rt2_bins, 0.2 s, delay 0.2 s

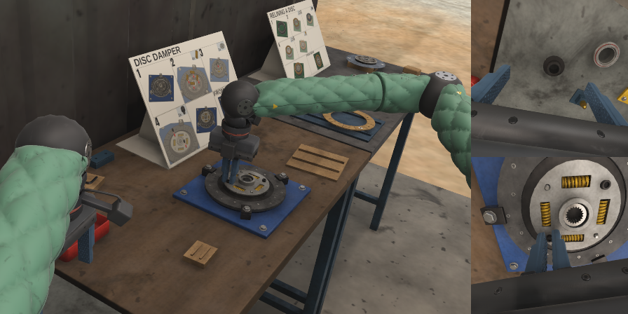R 687 -507 52, 1 -1 -100, -100 3 -1, 9. L 753 71 176, 0 0 -100, 0 100 0, 110. Camera 405 534 707, 22 -85 -48, -94 -32 12

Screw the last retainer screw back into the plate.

0 128 128 128 128 128 126 206 128 128 128 128 128 128 0
